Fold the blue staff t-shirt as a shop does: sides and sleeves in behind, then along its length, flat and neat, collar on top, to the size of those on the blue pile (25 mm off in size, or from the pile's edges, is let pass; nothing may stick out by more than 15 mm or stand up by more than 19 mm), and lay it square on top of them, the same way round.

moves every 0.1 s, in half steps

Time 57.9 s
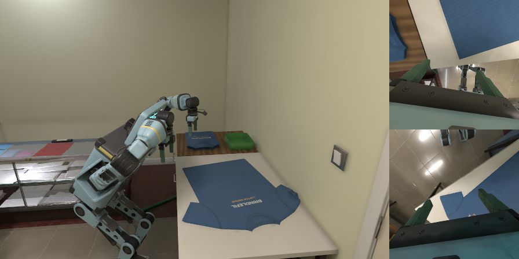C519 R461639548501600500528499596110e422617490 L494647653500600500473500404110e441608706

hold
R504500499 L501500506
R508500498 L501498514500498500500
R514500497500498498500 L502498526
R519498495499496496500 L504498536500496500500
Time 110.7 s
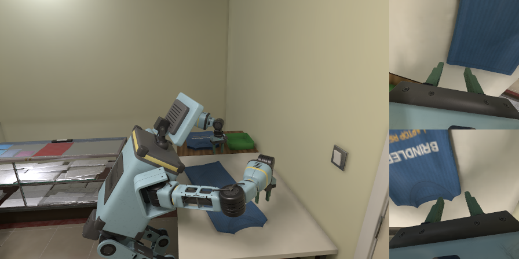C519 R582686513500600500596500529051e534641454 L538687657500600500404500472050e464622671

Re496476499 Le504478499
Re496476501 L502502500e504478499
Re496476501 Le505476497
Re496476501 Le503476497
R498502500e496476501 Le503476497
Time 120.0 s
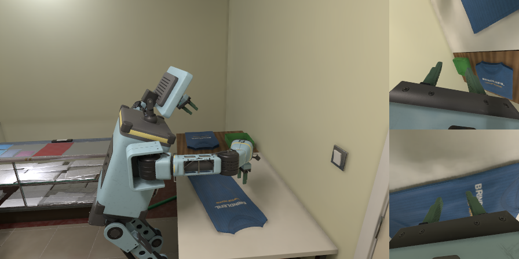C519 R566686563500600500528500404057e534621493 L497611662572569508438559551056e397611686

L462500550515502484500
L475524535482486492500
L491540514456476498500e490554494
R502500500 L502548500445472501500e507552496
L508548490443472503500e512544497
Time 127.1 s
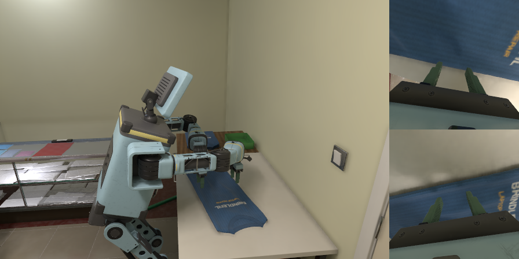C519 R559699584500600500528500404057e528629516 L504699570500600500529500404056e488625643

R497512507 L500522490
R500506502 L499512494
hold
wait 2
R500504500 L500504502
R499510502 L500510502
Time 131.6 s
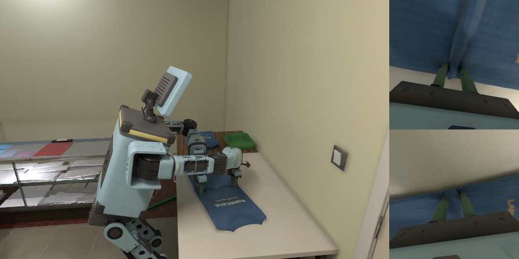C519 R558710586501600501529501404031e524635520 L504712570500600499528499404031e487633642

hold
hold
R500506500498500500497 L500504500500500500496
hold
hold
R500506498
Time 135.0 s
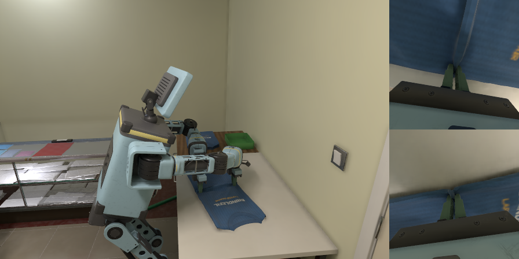C519 R559708586500600500529500404006e525634519 L504709570500600500528500404007e488632642

R502458500 L498462500e501472504
R502452500501500498500 L498454499e503464503
R502448500 L498448500
R500450498 L498448500
R500446502501500498500 L500448500
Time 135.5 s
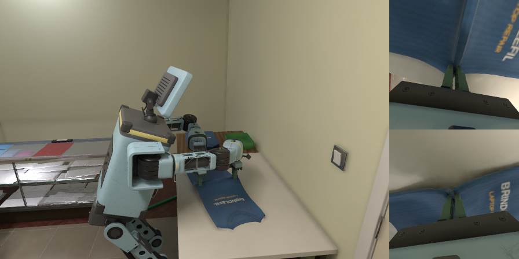C519 R559696586502600501529500404006e527627516 L503698570500600500528500404007e488623643

R500448500 L500448500
R500450500501502496500 L498448500
R500452500 L498450500
R500460500500500498500 L500458500
R500468500e500474498 L500466500
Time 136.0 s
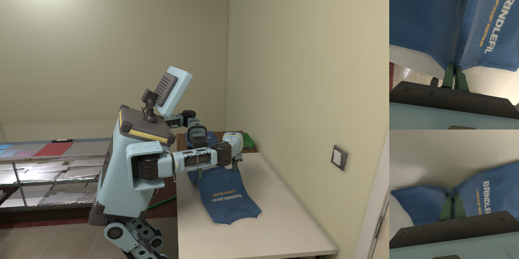C519 R559682586505600502528500404006e529619514 L504684570500600500528500404007e487616644

R500476500 L500474500
R500482500501500498500 L500480500
hold
R500498500500500500500 L500498500
hold
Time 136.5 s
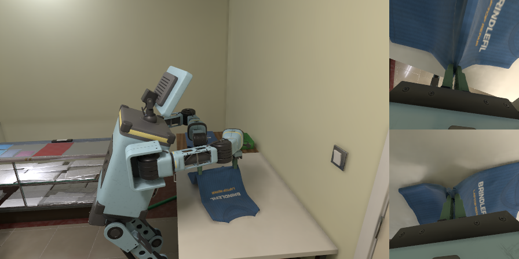C519 R559678586506600502529500404006e529616513 L504679570500600500528500404007e487614645

R500500500
hold
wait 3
R500492500 L498492500
R500484500 L498484500
R500476500501500498500 L500474500
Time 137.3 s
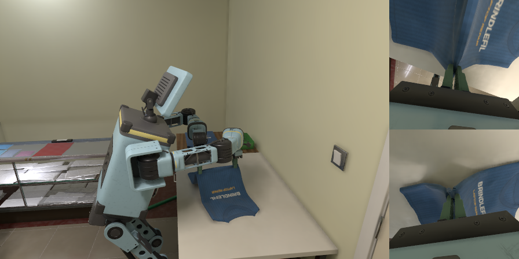C519 R559676586505600502529500404006e529615513 L503678570500600500528500404007e487613645

R500470500 L500468500
R500462500500500498500 L500458500e498470499
R500456502500500498500 L498452500
R500448502501500496500 L498446500
R500442500501500496500 L498442500
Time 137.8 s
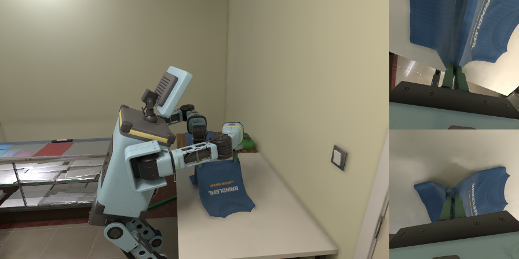C519 R559665586508600502529500404006e529609512 L503666570500600500529500404007e486606645

R502442500501500496500 L500438498
R502442500 L500438498
R502442500501502496500 L500440500
R500442500 L500442500
R500442500501500496500 L498442499
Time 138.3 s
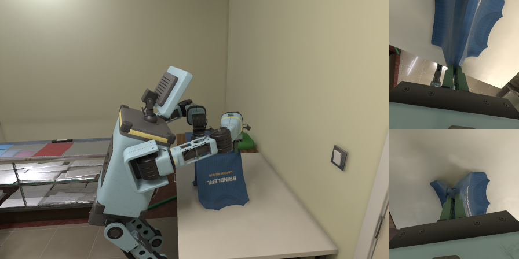C519 R559651586511599503528500404006e528601512 L503651570500600500529500404007e484598645

R502442500 L498442499e491462496
R502442500501500496500 L500442498498500499500
R502444500501500496500 L500444498496500499500
R502442500501500496500 L500444498496500499500
R501444498501500496500 L499446496496500499500
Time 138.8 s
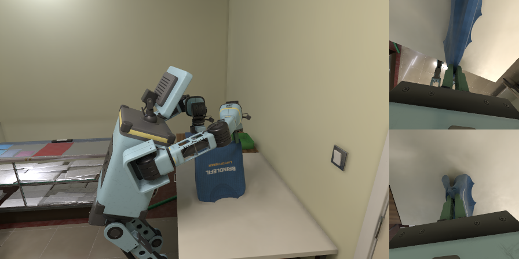C519 R559634586515599504528500404006e525593512 L503634569501600497529497404007e482590644

R501442496503500493500 L499446496496500499500
R503444493503500493500 L501448494496500499500
R503450493501500494500 L501452494496500499500
R503456495501500496500 L501456496496500499500
R503462497 L501464498496500499500
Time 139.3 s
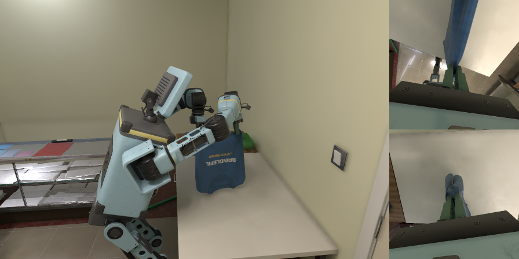C519 R559620584520598506529500404006e523586512 L504621568502600494528493404007e480585643

R501468498501500498500 L501470498
R501476498 L501478496498500500500
R501482496501500496500 L501484496498500499500
L500492498
R500498500
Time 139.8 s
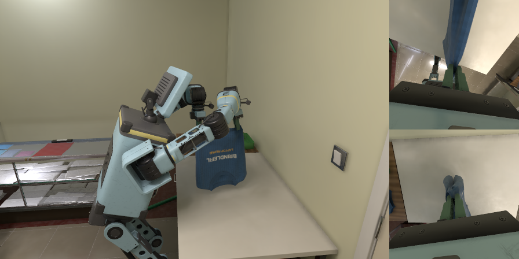C519 R560614584522597507529500404006e522583511 L504616567503600492528491404007e480583642

hold
hold
hold
hold
hold
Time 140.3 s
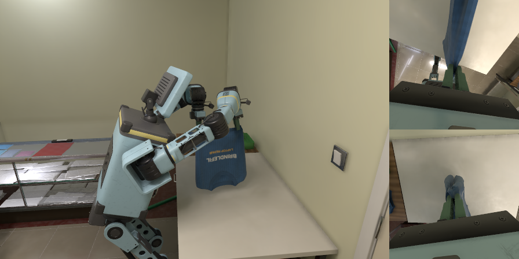C519 R560614584522597507529500404006e522583511 L504616567503600492528491404007e480583642

hold
hold
hold
hold
hold
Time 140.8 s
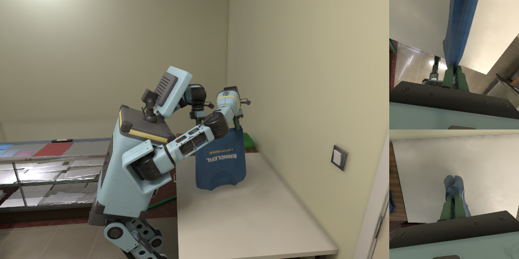C519 R560614584522597507529500404006e522583511 L504616567503600492528491404007e480583642

hold
hold
hold
hold
hold
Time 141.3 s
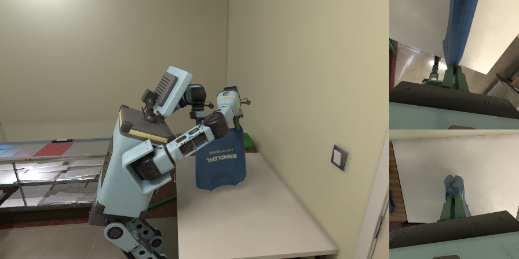C519 R560614584522597507529500404006e522583511 L504616567503600492528491404007e480583642

hold
hold
R500498498499502502500 L502500500
R499498496497502505500 L506498499
R497498495499502504500 L506498499500500498500
R494498491499502504500 L508498498499500496500
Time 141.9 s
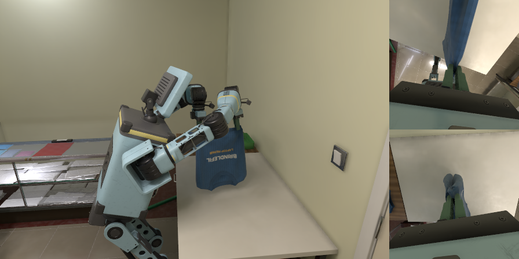C519 R559614583520598505528500404006e522583512 L505615567503600492528491404007e480583642

R491498488497502507500 L509498496501500494500
R489496486498502509500 L509496496500500492500
R488496484498502509500 L511496495500502492500
R486496483496502511500 L513496495500502490500
R484496483496502511500 L515496494500500490500
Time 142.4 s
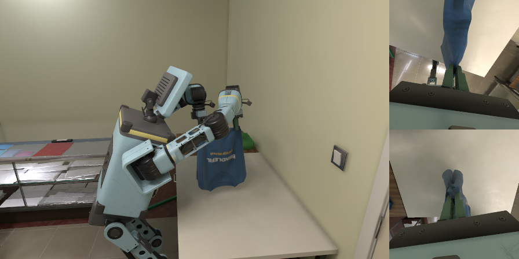C519 R556613579512599503526500403006e522583510 L508615566510599492526489404007e480582641

R486496483496502511500 L515496494500500490500
R486496483496502511500 L515496494500502490500
R486496483496502511500e497492488 L513496495500502490500
R486496485498502511500e496486491 L511496495500500492500e496488499
R487496487498502509500e498490492 L511496495498500492500
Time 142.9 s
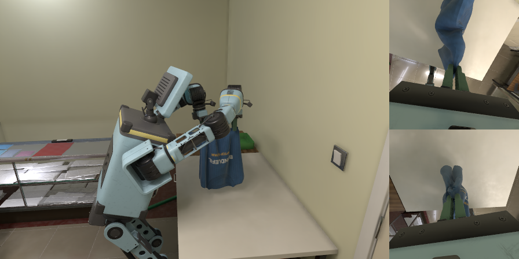C519 R553612575503600500524499403006e522582508 L511614565518598492524487404007e479580640

R489496488497502507500e497488497 L509496496499500494500
R492498492497502507500e495490495 L507498496499500496500
R494498493499502506500e497492497 L507498496501500496500
R497498495e497492495 L506498499
L502498500500500498500
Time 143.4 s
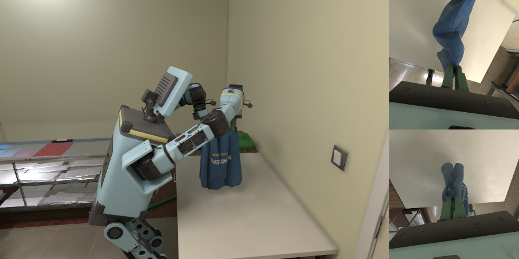C519 R550612572497600499523500403006e521579506 L514613564523597492524486404007e479579640

hold
hold
hold
hold
L500500500
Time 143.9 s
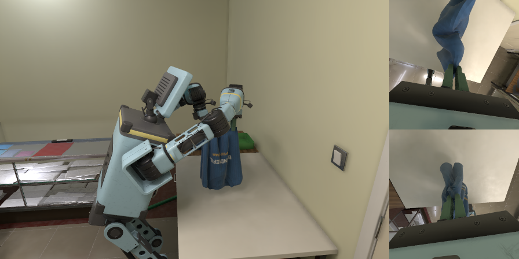C519 R550611572497600499523500403006e521579506 L514613564523597492523486404007e479579640

R498500500
hold
hold
hold
hold
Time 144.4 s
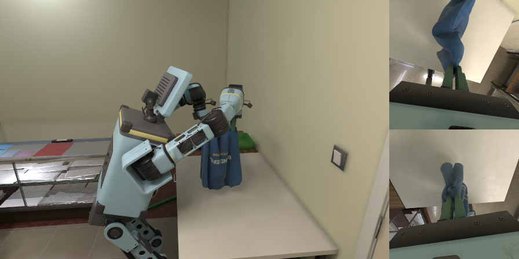C519 R550612573497600499523500403006e521579506 L514613564523597492523486404007e479580640

hold
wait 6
R503500493 L501500494498502500500
R505500485500502500500 L501500487
R507502478500504500500 L500500484496504501500
R509500475502504500500 L501500479496504499500
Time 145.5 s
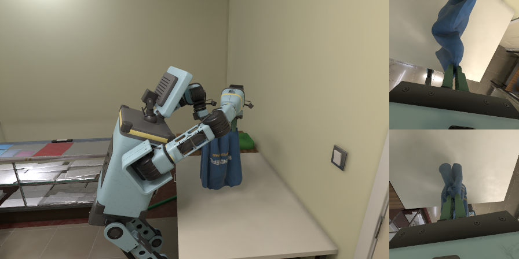C519 R551612570497600499522500402006e522579503 L514613562523597490522485404007e480580639

R510500473501506498500 L500500475494506499500
R513500468500506498500 L501500471492506502500
R516500461500506498500 L501500469492508502500
R516500455501506496500 L502500465490508502500
R519500450501508496500 L503500458488508503500
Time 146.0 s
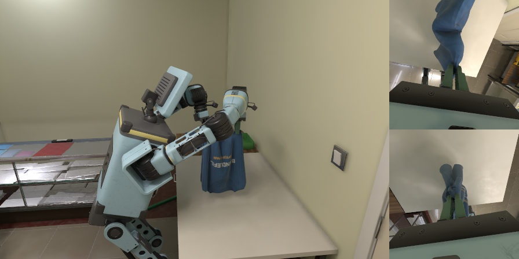C519 R555612561499600500517500401006e524579494 L514613554521596482516478404007e483582635

R522500445501510496500 L502500454489510505500
R523500441499510496500 L503500452489512505500
R524500437499510496500 L505500450488512503500
R524500435501510496500 L505500450486512503500
R523500433501512496500 L503500450486512503500
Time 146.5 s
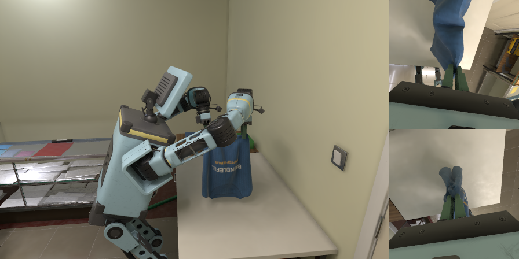C519 R561612544503600500508500400006e525580479 L515613541514594470507469405007e487586628

R525500432501512496500 L503502450487514505500
R526502434499510496500 L503500450487514505500e513510468
R523502433499510494500 L505500452487512505500
R523500433499512494500 L504500454489512505500
R522500435499510494500 L504502454489512505500
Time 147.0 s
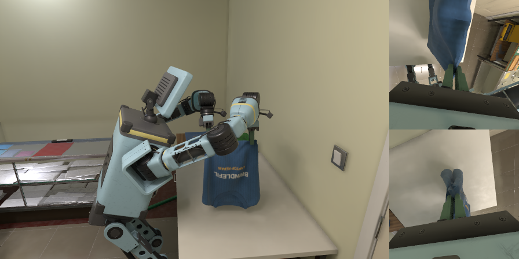C519 R568613526508600500497500400006e524581465 L516614528506591458498458409007e491590620

R521500442499508496500e486498460 L504500456489512505500
R518500446501508496500e487498462 L503500462489510505500
R517498451501510496500e490504467 L503500469491510504500
R514502456499508496500 L503502470493510504500
R513500460500506498500 L504500472493508504500
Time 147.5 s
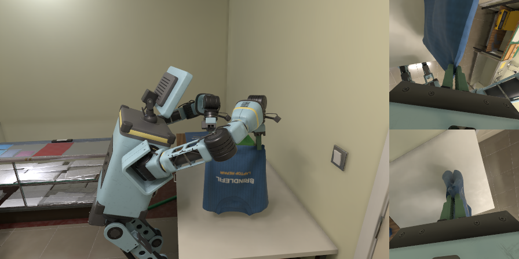C519 R573613512512599499490500401006e521583455 L517614518497587451491451413007e494594612

R511498469500506498500 L501498477495506503500
R510500473 L502500483495506503500
R507500478500504498500 L501500485
R506500482500504498500 L502500489496502501500
L501500494498502500500
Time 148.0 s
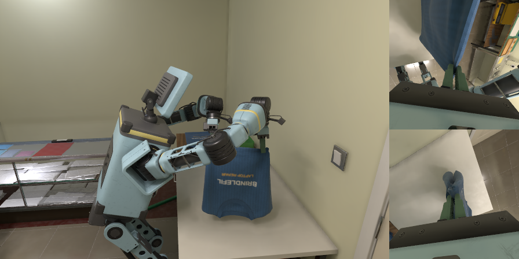C519 R575613505513599498486500401006e520584451 L518614513493585447489447416007e495596608

hold
hold
R500500500
hold
B500502501
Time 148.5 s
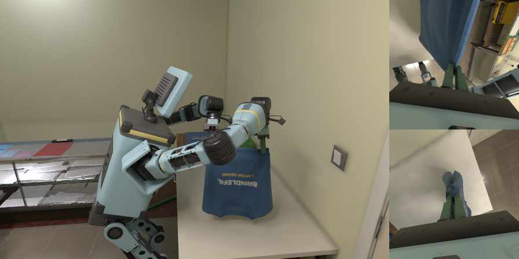C519 R575613504513599498486500401006e520584451 L518614513493585447488447416007e495596608

B500506503
B500511507
B501516510
B501521513
B501526516
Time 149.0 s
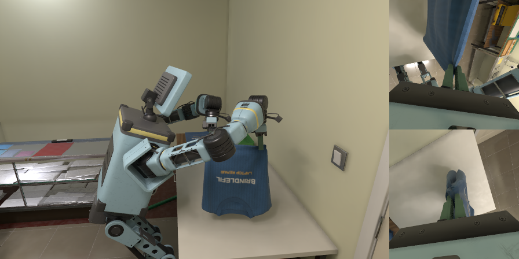C519 R574613513513599498488500401006e521584460 L517614520494585447490447416007e491596616

B501530518
B501532520
B501534521
B501536522
B501537522
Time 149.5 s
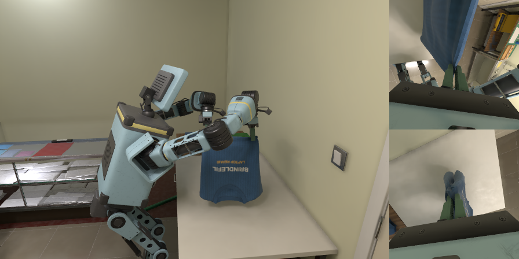C519 R571613540513599499495500400006e521584485 L514614543498585447496447415007e480596638

B501537523
B501536522
B501534521
B501532520
B501529518
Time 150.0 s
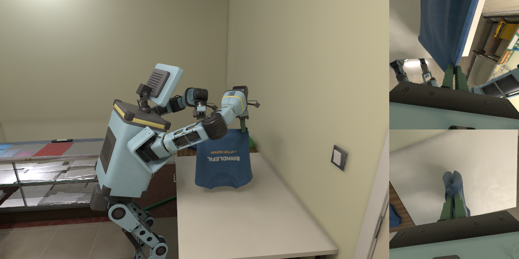C519 R565613572513599500503500400006e520584512 L508614570502585447503447415007e467596661

B501525516
B501521513
B501516510
B501511507
B500506503
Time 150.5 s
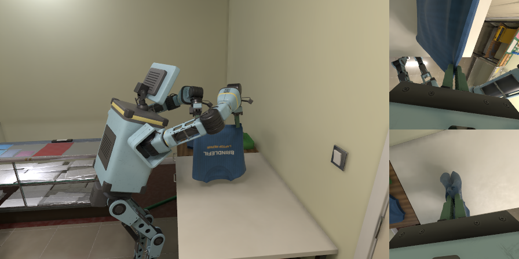C519 R560613591513599501509499400006e519584527 L503614586505585447508447416007e458596673

hold
hold
hold
hold
hold
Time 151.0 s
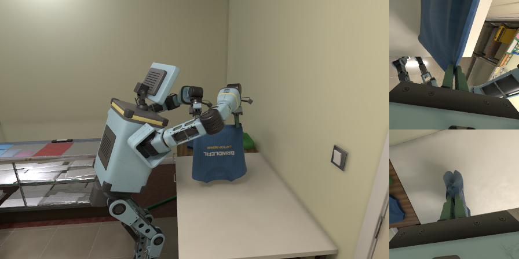C519 R560613591513599501509500400006e518584527 L503614586505585447508447416007e458596674

hold
hold
hold
hold
hold
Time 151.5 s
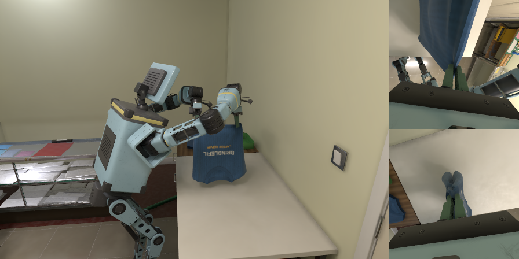C519 R560613591513599501509500400006e518584527 L503614586505585447508447416007e458596674

hold
hold
hold
hold
hold
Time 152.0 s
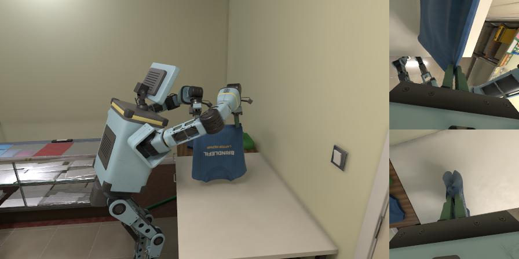C519 R560613591513599501509500400006e518584527 L503614586505585447508447416007e458596674

hold
hold
hold
hold
hold
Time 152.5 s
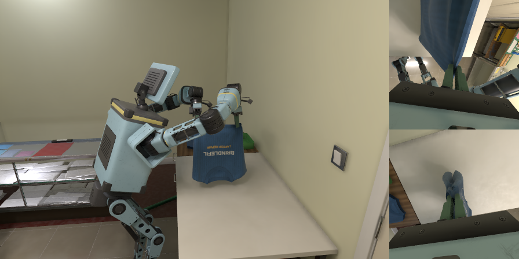C519 R560613591513599501509500400006e518584527 L503614586505585447508447416007e458596674

hold
hold
hold
hold
hold
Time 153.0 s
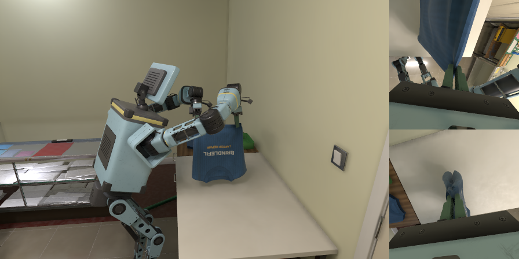C519 R560613591513599501509500400006e518584527 L503614586505585447508447416007e458596674

hold
hold
hold
hold
hold
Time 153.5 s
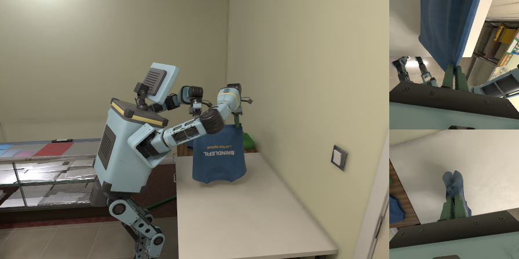C519 R560613591513599501509500400006e518584527 L503614586505585447508447416007e458596674

R501506504 L500506502
R502514508501500498500 L499514506502500500500
R502522516 L499522515502500501500
R501528520 L499528523504500501500
R499536529 L497536530504500501500
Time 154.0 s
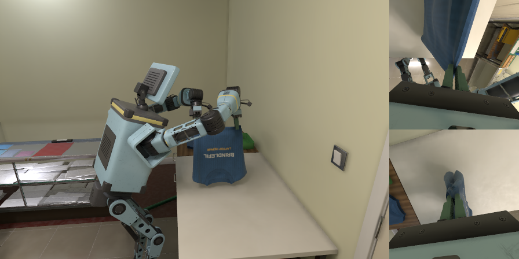C519 R560618595514599501509500400006e519585528 L502620590505586450508449414007e458598676

R498542535 L496542536504500501500
R496548542 L497548542506500501500
R495554546 L496554546508500500500
R495558550 L495556550508500500500
R496558552502500500500 L496560552506500501500e487524540
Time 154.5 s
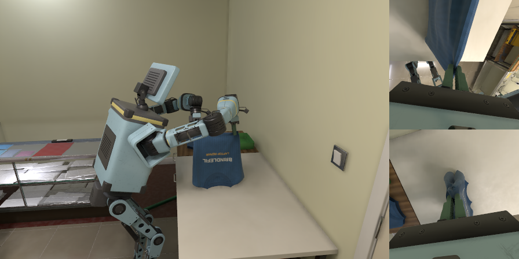C519 R559631606514599501509500400006e522590535 L501632601504589454508454411007e456606686

R496558552504500499500 L496558554507500503500
R494560553504500499500 L496560554509500502500
R494560553506498499500 L496560554508500500500
R494560555508500498500 L494560555508500500500
R495558557508500498500e504520534 L494558555508500500500
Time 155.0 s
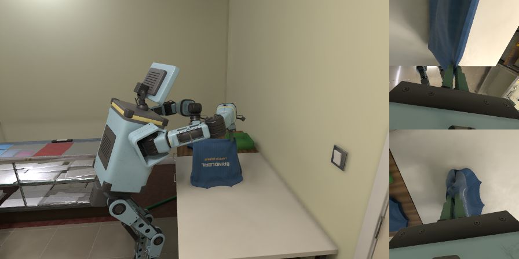C519 R558649622515599506509505400006e525597545 L500650617504592461508461408007e451613696

R495558557508500498500 L494558555507500503500
R494558555510500498500 L497558556506500501500
R494560555510500498500 L497560556508498500500e477518532
R496556554510500498500 L497558556508498500500
R495556557512500497500 L495556557509500502500
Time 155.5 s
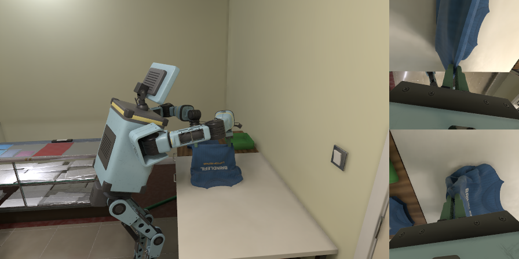C519 R556663635516598513509511401006e525604555 L499664630503594467509467406007e445619705

R495558557512500497500 L495558557509500502500
R495558557509500496500 L495556557508500500500
R495556557510502498500 L495556557508500500500
R493554559510502498500 L495556559508500500500
R493554559512500497500 L497556558508500500500
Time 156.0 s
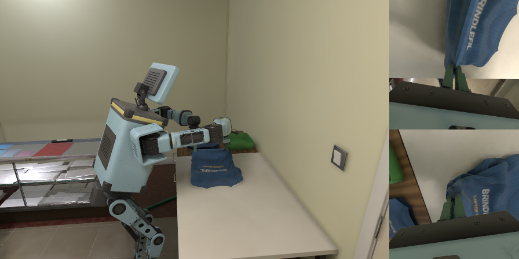C519 R555678651518596521508520402006e524614566 L497680646502596474508473404007e438626712

R495554559512500497500 L497554558508500500500e478514520
R495554559512500497500 L495556559509498502500e477512518
R495554559510500498500 L496554561506498501500e475514518
R495550559512502497500 L495552559506500501500
R493550557512502497500 L495552557508500500500
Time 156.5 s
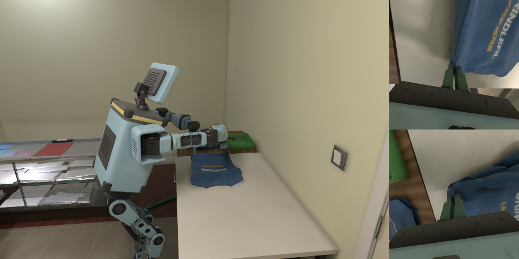C519 R554693667520593530508529405006e519625579 L496695662502598480509480402007e432631716

R495542550510500498500 L497542548508500500500
R496538544510500498500 L496538544506500501500
R497532538508502498500 L497532538504500501500
R497526531508502498500 L498526533504500501500
R498520525 L500520525504498501500
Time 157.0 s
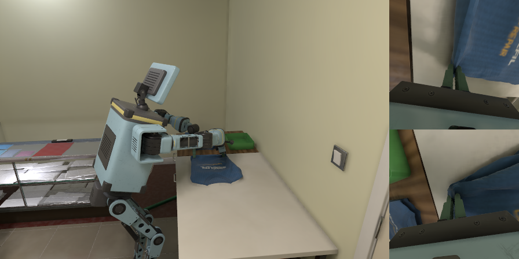C519 R552703679522590537508536407006e512633589 L495705674501599485509485402007e428634718

R500514516504500499500 L500516516504500499500
R498508511 L500508508
hold
hold
hold
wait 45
